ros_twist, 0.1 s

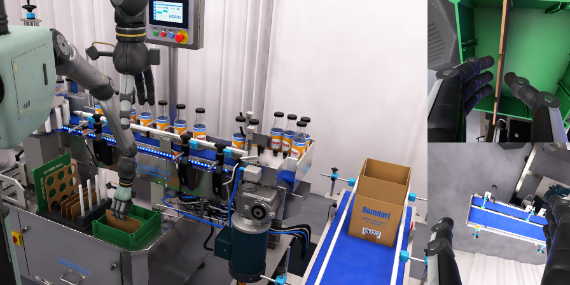R 446 -190 840, 0 0 -100, 0 100 0, 126, tips 0 -75 145, 23 74 147, 0 74 147, -23 74 147. L 200 503 90, -11 -11 -99, 38 91 -15, 15, tips 0 17 145, 23 -15 147, 0 -16 147, -23 -16 147. Base. Camera 660 -1035 1146, -4 91 -40, 100 6 4

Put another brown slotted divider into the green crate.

right_twist: {linear: {x: 0.000, y: 0.000, z: 0.000}, angular: {x: 0.00, y: 0.00, z: 0.00}}
right_gripper: {position: 0.126}
right_thumb: {thumb_x: 0.000, thumb_y: 0.000, thumb_z: 0.000}
right_index: {index_x: 0.000, index_y: 0.000, index_z: 0.000}
right_middle: {middle_x: 0.000, middle_y: 0.000, middle_z: 0.000}
right_ring: {ring_x: 0.000, ring_y: 0.000, ring_z: 0.000}
left_twist: {linear: {x: 0.002, y: -0.001, z: 0.040}, angular: {x: 0.00, y: 0.00, z: 0.00}}
left_gripper: {position: 0.015}
left_thumb: {thumb_x: 0.000, thumb_y: 0.000, thumb_z: 0.000}
left_index: {index_x: 0.000, index_y: 0.000, index_z: 0.000}
left_middle: {middle_x: 0.000, middle_y: 0.000, middle_z: 0.000}
left_ring: {ring_x: 0.000, ring_y: 0.000, ring_z: 0.000}
cmd_vel: {linear: {x: 0.000, y: 0.000}, angular: {z: 0.00}}
